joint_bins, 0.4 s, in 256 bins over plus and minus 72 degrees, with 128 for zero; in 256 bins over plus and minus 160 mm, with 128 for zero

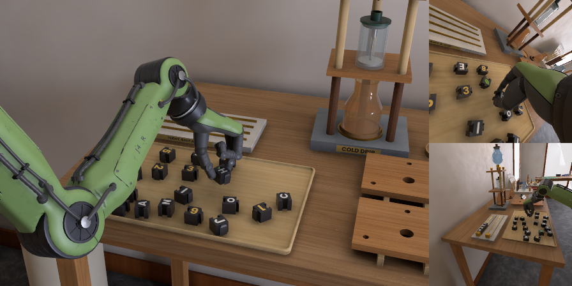R joints 12 24 105 -88 28, 516 -351 53, -7 -12 -99, 87 -49 0, 9, tips 15 29 124, 17 63 126, 6 44 69, -10 41 60. Torso joints 682. Base. Camera -245 -778 596, 76 44 -49, 50 -87 0

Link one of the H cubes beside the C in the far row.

146 112 112 136 100 0 129 129 127 128 128 128 128 128 125 128 129 127 128 128 128 128
